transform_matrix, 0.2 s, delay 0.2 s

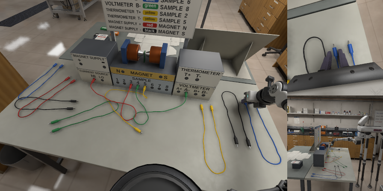R 812 -415 20, 49 0 -87, 2 -100 1, 22. Base. Head 12 49. Camera 246 16 596, 65 14 -75, 21 -98 0
matrix: 0.871 0.020 0.491 0.812 0.022 -1.000 0.001 -0.415 0.491 0.010 -0.871 0.020; gripper: 0.022
base: 0.000 0.000 0.000
head: 0.209 0.849

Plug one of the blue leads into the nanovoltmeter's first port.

matrix: 0.871 0.019 0.492 0.811 0.022 -1.000 0.001 -0.415 0.491 0.010 -0.871 0.017; gripper: 0.000
head: 0.211 0.847
